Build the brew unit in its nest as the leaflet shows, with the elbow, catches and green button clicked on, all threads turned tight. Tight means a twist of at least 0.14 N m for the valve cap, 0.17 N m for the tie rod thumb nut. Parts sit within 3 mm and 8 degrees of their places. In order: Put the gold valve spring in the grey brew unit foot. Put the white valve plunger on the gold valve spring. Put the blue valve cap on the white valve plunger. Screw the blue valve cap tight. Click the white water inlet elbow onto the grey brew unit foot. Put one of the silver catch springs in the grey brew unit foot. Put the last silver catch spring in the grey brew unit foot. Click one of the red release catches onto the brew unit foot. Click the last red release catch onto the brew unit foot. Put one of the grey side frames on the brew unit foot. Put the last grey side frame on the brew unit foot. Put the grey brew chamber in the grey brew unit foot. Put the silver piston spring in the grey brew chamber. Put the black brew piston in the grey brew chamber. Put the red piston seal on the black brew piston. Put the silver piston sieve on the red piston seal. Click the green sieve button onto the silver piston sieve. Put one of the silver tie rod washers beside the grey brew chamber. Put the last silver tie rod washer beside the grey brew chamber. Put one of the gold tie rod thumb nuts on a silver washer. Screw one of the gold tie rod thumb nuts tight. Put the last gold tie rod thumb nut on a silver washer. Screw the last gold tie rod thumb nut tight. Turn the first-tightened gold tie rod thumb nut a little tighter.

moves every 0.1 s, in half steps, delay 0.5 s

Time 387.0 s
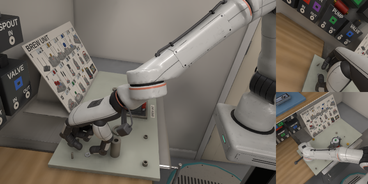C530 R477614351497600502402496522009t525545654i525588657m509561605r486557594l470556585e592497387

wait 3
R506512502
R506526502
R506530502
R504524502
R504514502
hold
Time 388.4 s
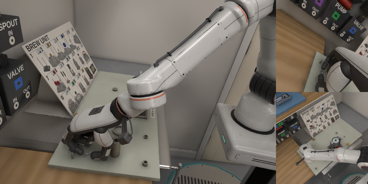C530 R477620351496600502402496522009t525545654i525588656m509561605r486557594l470556585e590498386

hold
Rt500503500i501495500
hold
Rt500502500i501495500
Rt500499500i500499500
Rt500501498i500497498m500501497r500501497l500500498
R504490502t500502498m500499495r500500496l501500496
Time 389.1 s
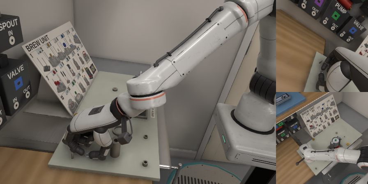C530 R477620351496600502402496522001t525550654i525584656m509561605r486557594l470556585e590498386

R504470502t500503499i500496499m500500495r500500496
R502438504t500504499m500500495r500500496l501501496
R504408508t500503499i500498499m500500495r500500496l501501496
R513396527500498500500t500502499m500500496r500501496l500501497
R527402555500496500500m500501498l500501498
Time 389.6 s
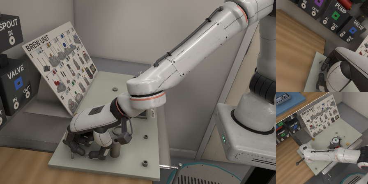C530 R477620351497600502402496522001t525550654i526582656m509562603r486557591l470556583e590498386

R540420582500496498500r499502499
R549444598500494498500t500503499
R551460610500492498500i500497499r499501499
R554464614500492498500m500500499l500500499
R553466610500494500500t501504499i501496499m500500498r500501498l500500498
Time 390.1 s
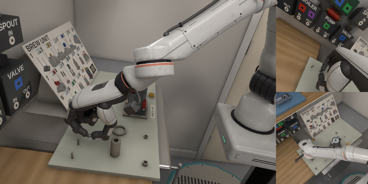C530 R480597357496600502402495521001t525550655i526582656m509562596r486558586l470557578e602490393

R553466610502494500500m500501497r500501497
R551466610502494498500l501501498
R551466610502494498500t500504498m500501498r500501498
R554466612502494498500
R551468610500494498500
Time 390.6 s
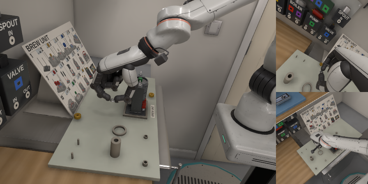C530 R494585386496600501401496514001t524550655i526582657m509562595r486559584l469558576e624482406

R545478598500494498500
R538492582502494498500
R529508559
R516522531
R505524512
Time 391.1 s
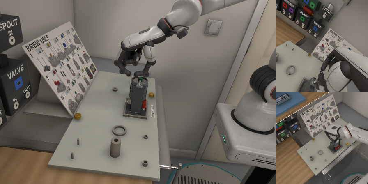C530 R508577415496600500400496507001t525550655i526582657m509564592r486560582l470559574e642481409

hold
Rt500502499i500497499m500499501r500500501l500499501
R502498500m500499503r500499502l500499502
Rr500499503
Rm500500503l501499502
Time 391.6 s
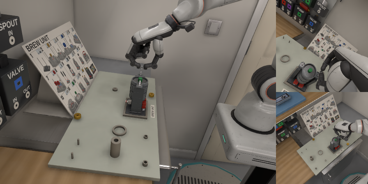C530 R515579428497600500400497504001t525550655i526582657m509564592r486560582l470559574e645481408

hold
hold
hold
hold
R500500500
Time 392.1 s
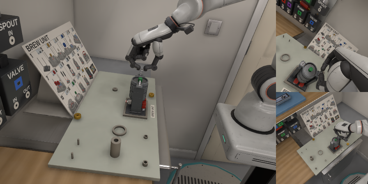C530 R515579428497600501400497505001t525550655i526582657m509563595r486559585l470557577e645481408

hold
R500500500
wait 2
R502502500
hold
R502502500
R502502500
R502502502
R500502502
R498502502
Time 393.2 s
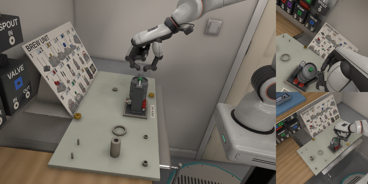C530 R515580427497600501400497505001t525550655i526582657m509563596r486559585l470557577e645481408

hold
R500500502
R500502502
hold
R502502500
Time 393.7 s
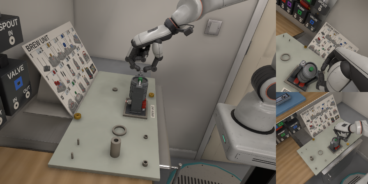C530 R514581428497600501400497505001t525550655i526582657m509563596r486559585l470557577e644481408

R502502500
hold
hold
hold
hold
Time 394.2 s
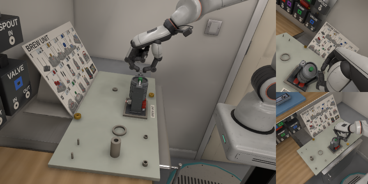C530 R514581428497600501400497505001t525550655i526582657m509563596r486559585l470557577e644481408

hold
hold
R502510500
R502520502
R502516502
R502506500
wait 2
Rt500502499m500500501r500500501
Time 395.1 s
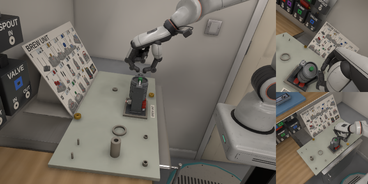C530 R514583428497600501400497504001t525550655i526582657m509563596r486559585l470557577e643481408

Rt500501500i500499500r500500501
Rt500499500i500501500m500500499r500500499
R500498500t500498500i500502500m500500499r500500499
Rt500497500i500503500
Rt500494500i499506500m500500503r500500503l500500502
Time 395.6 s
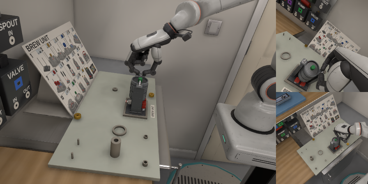C530 R514585428497600501400497504001t525550655i526582657m509563596r486559585l470557577e643481408

Rt500490500i499511499m500499507r500498504
Rt500491500i499510499m499499508r500497505l500499502
Rm499500506r500498504l500500502
Rl500500502
Rm500500502r500500502l501500502
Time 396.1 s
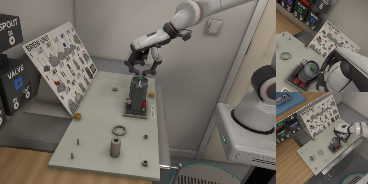C530 R514585428497600501400497505005t524548655i526584657m509563595r486559585l470557577e642481408

Rr500501502l500500502
Rl500500502
Rr499501502l500500502
R502498502
Rl501499501
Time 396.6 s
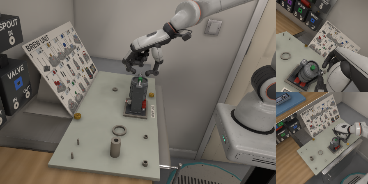C530 R514585428497600501400497504020t524538655i524595657m509562605r486556592l470556581e642481408

R502494500l501499501
R500478500500496500500
R504464506500494500500
R523474525500488498500
R542494542500480498500
R549510552500476498500
R549524554500474498500
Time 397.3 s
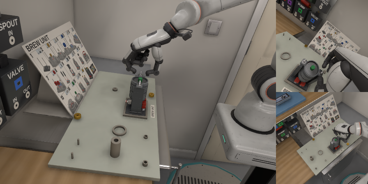C530 R514583428497600501400497503020t524538655i524595657m509561605r486557594l470555584e643481408

R551540554500472496500
R544560548500470496500
R528586531500468496500
R515602515500468496500
R506590506502474498500
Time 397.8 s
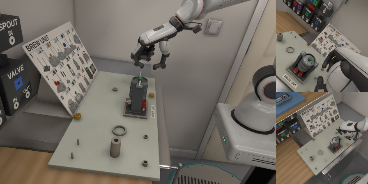C530 R524582438497600501401498485020t524538655i524595657m509561605r486557594l470555584e645481406

R502568502502482498500
R502548500502490498500
R502528500500496500500
R502512500
hold
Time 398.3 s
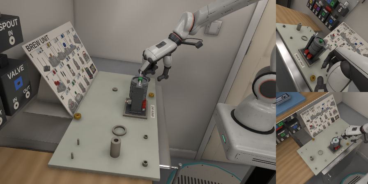C530 R531604445499600500409499458020t524538655i524595657m509561605r486557594l470555584e630481415

R502498500
hold
hold
hold
R500518500
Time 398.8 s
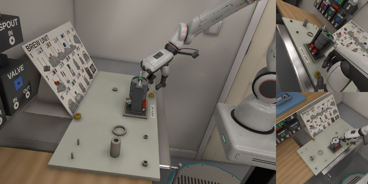C530 R531611445500600500412500453020t524538655i524595657m509561605r486557594l470555584e624482419

R500536500
R500540500
R500530500
R500516500
hold
R502500500
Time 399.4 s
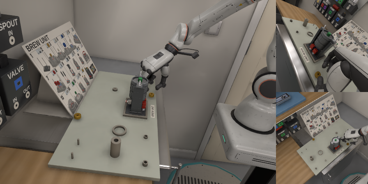C530 R531614445500600500412500453020t524538655i524595657m509561605r486557594l470555584e622483420

hold
hold
hold
Rt500505500i500495500
hold
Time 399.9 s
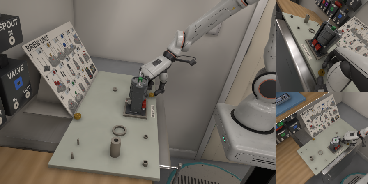C530 R531619445500600500412500453020t524538655i524595657m509561605r486557594l470555584e619484422

Ri500495500
Rt500502500i501495500
Ri501495500
Rt500502500i501495500
Rt500503500i500495500
Rt500500499i500498499r500500499
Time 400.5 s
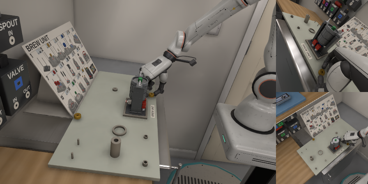C530 R531619445500600500412500453013t524542655i524591657m509561605r486557594l470555584e619484422

Rt500503497i500496497m500500497r500500497l500500498
Rt501506496i501494496m500500495r500500496l501500496
R500488500t501507497r500500496l501501496
R502468500500498500500t500508498i501493497m500500495r500500496l501501496
R502438500500496500500i501493498m500500496r500500496l501501496
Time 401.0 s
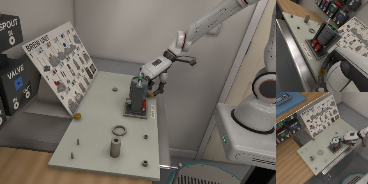C530 R531619445500600500412500453009t524543655i525586657m509561605r486557594l470555584e619484422

R500408500500492500500m500500496r500501496
R500388500500488500500t501506498m500500496r500501496l500501497
R500376500500486498500m500500496r500501496l500501497
R496380490500484498500m500500496r500501496l500501497
R485386471500482498500m500501496r500501496l500501497
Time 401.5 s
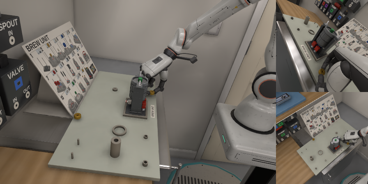C530 R531613445500600500412500452008t524545654i525586656m509562598r486557588l470557579e623483419

R471410443500482498500
R458448412498482498500m500502498r499502498l500501498
R451482392498482498500
R449498392498484500500
R453502400498486500500i501493496m500501499r500502499
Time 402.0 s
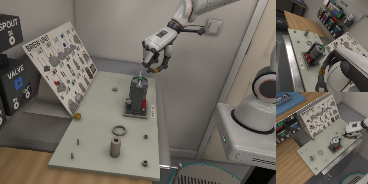C530 R530582443499600501419500441008t524545654i525585657m509562592r486558582l469558574e634481412

R460506414498488502500
R471512437496492502500
R482516463496494502500
R491514480
hold
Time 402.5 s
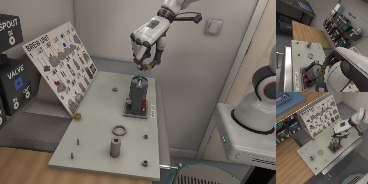C530 R517575417501600502429502429009t524545654i525585657m509564589r486560580l469559572e630481412

hold
hold
hold
hold
hold
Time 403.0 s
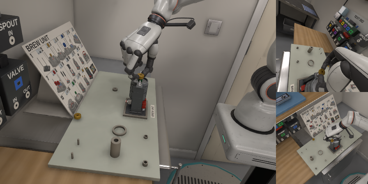C530 R512579407501600501433501426009t524544654i525585656m509565589r486561579l469559572e626482412

hold
R504500502
R504502502
R504504502
R502506502
R502508502
R502508502
hold
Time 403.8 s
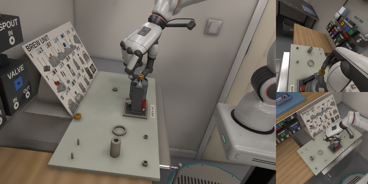C530 R512579407500600500433500426009t524544654i525585656m509565589r486561579l469559572e626482412

hold
hold
R502504500
R502510500
R502510500
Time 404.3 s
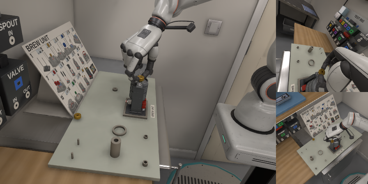C530 R513581407500600500433500426009t524544654i525585656m509565589r486561579l469559572e626482412

R502506502
R502502502
hold
hold
Rt500503499i500498499m500500502r500499501l500500501
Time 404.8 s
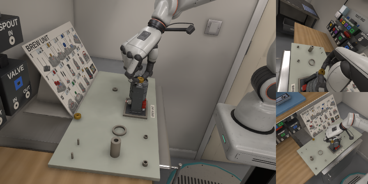C530 R513583407501600500433501426009t524544654i525585656m509565589r486561579l469559572e625482412

Rt500496500i500504500m500500503r500499503l500499502
Rt498495500i501504500m500499504r500499504l501499503
Rt493497500i506502500m500499504l501499503
Rt488501500i511498500r500500503
Rt486505500i513495500m500500502l501500502
Rt491506500i510494500m500500502r500500502
Rt498507499i503494499m500500502l500500502
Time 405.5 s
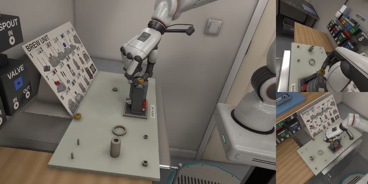C530 R513583407500600500433500426014t524542654i525588656m509564592r486560582l469558574e625482412

Rt504509499i497492498m500500502r500499502
Rt506510498i494491497
Rt506506499i495493497
Rt506504499m500500501
Rt507503498i495495497l501499501
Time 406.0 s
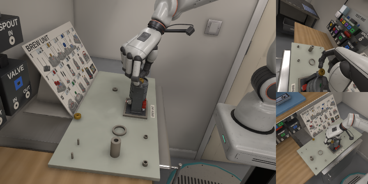C530 R513583407500600500433500426005t509546654i541583656m509563596r486560586l469558577e625482412

Rt508503498i494495497
Rt509503498i494496497r500500501
Rt509504498i494495497
Rt509505497i494495496
Rt509506497i495494496
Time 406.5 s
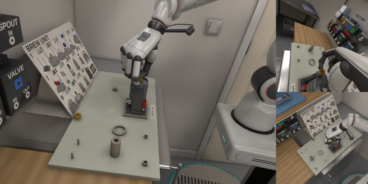C530 R513583407500600500433500426002t512550654i537581656m509563598r486559587l469558578e625482412

Rm500500501
Rt502498500i498501500
Rt500495500i499504500
Rt500495500i500505500
Rt496497500i504503500
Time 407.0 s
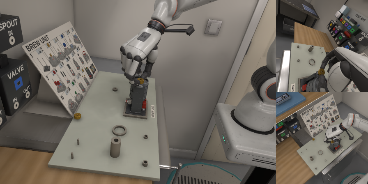C530 R512583407500600500433501426007t522546654i527585656m509563598r486559588l469557579e625482413

Rt491500500i510499500
Rt486504500i513495500
Rt488506500i512494500
Rt494507499i505494499
Rt501508499i498493498
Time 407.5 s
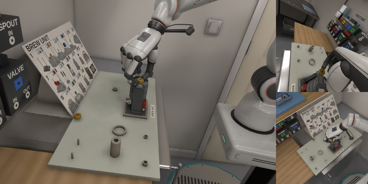C530 R513583407500600500433500426015t523541654i526590656m509563599r486559588l469557579e625482413

Rt506509498i495491497
Rt507506499i495492497
Ri496494498
Rt506504499i495495497
Rt507503498i494495497
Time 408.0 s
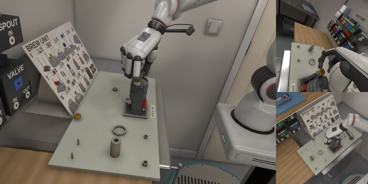C530 R513583407500600500433500426003t509548653i540582656m509563599r486559588l469557579e625482412

Rt508503498i494495497
Rt509503498i494495497
Rt509504497i495495496
Rt508505497i495494496
Rt507506497i496494497
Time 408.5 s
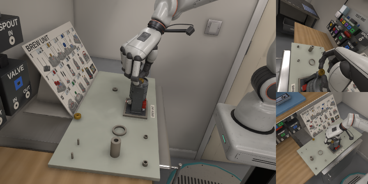C530 R513583407500600500433501426003t513549654i536582656m509563599r486559588l469557579e625482412

Rt503499500i497501500
Rt501496500i499503500
Rt500495500i500505500
Rt498496500i502503500
Rt492499500i507501500
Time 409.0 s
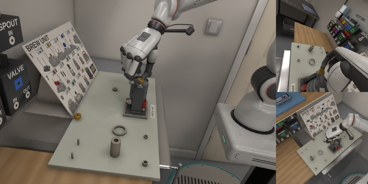C530 R512583407500600500433501426007t523545654i527584656m509563599r486559588l469557579e625482413

Rt487503500i512497500
Rt486506500i512495500
Rt492506500i508494500
Rt499507500i501493499
Rt504509499i496492498
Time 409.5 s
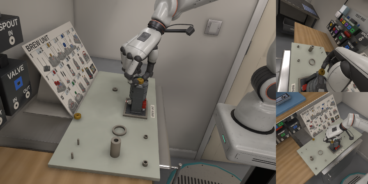C530 R513583407500600500433500426015t522540654i528589656m509563599r486559588l469557579e625482412

Rt506509498i494491497
Rt506505498i496494497
Ri496495497
Rt507503498i495495497
Rt507503498i494496497
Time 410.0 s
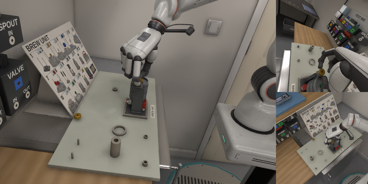C530 R513583407500600500433500426001t510550654i539581656m509563599r486559588l469557579e625482412

Rt508503498i494496497
Rt509504497i494495496
Rt509504497i495495496
Rt508505497i496494497
Ri498494497
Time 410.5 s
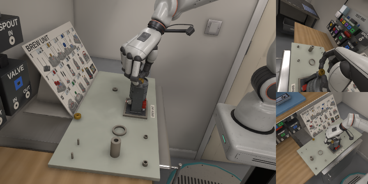C530 R513583407500600500433500426003t514549654i535582657m509563599r486559588l469557579e625482412

R502498500t502498500i498502500
Rt501495500i500505500
Rt500495500i501505500
Rt495497500i505503500
Rt489501500i510499500
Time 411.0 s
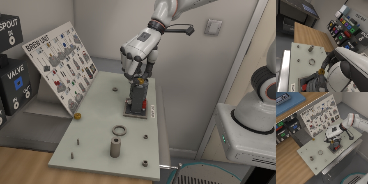C530 R512583407500600500433501426008t524545654i526584656m509563599r486559588l469557579e625482413

Rt486505500i513495500
Rt489506500i510494500
Rt496507500i504493499
Rt502508499i497492498
Rt506509498i495491497
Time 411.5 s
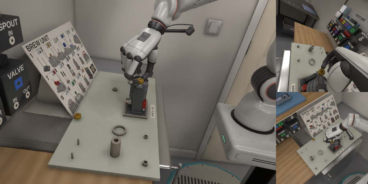C530 R513583407500600500433500426015t519541654i531589656m509563599r486559588l469557579e625482413

Rt506506499i495494498
Rt506504499
Rt506503499i495496498
Rt507503498i495496497
Rt508503498i494496497
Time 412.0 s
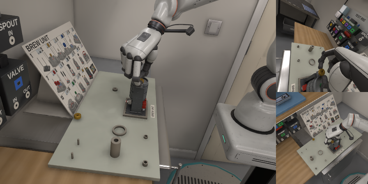C530 R513583407500600500433500426000t511551654i538580655m509563599r486559588l469557579e625482412

Rt509504497i495496496
Rt509504497i495495497
Rt509505497i496495497
Ri496494497
Rt503499500i497501500
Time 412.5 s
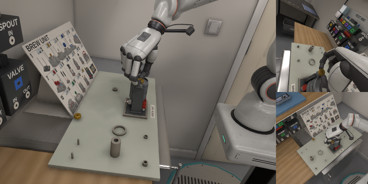C530 R512583407500600500433501426004t515548654i533583656m509563599r486559588l469557579e625482412

Rt501496500i499504500
Rt500495500i500505500
Rt497497500i503504500
Rt491500500i508500500
Rt487504500i512496500
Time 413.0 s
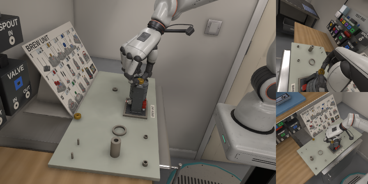C530 R512583407500600500433500426008t523545654i525585656m509563599r486559588l469557579e625482413

Rt487506500i512494500
Rt494506500i507494500
Rt500507499i500493499
Rt505509498i495492497
Rt506509498i495492497
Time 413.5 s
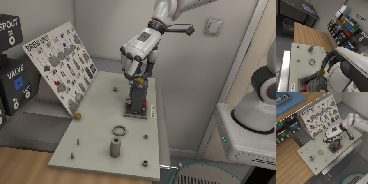C530 R513583407500600500433500426013t515542654i534588656m509563599r486559588l469557579e625482413

Rt506504499i496494497
Rt506503499i496495498
Rt507503498i495496497
R502500502t508503498i494496497
Rt509503498i494496497
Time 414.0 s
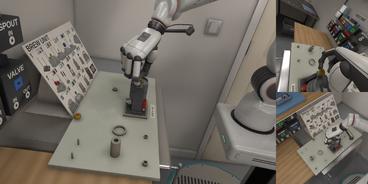C530 R513583407500600500433501426000t511551654i538580656m509563599r486559588l469557579e625482412

Rt509504498i494495497
Rt509505498i495495497
Rt508506498i496494497
Rt507506497
Rt502497500i499503500
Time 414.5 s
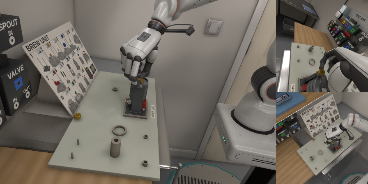C530 R512583407500600500433500426005t516547654i532583656m509563599r486559588l469557579e625482412

Rt501495500i500505500
Rt499495500i502505500
Rt494498500i506502500
Rt488502500i511498500
Rt486505500i513495500
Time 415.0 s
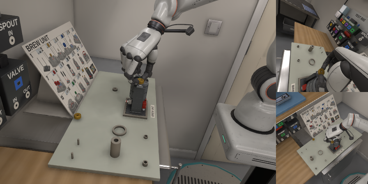C530 R512583407500600500433500426008t524545654i525585656m509563599r486559588l469557579e625482413

Rt490506500i509494500
Rt497507499i502493499
Rt504509499i497492498
Rt506509498i495491497
Rt506505499i495493497
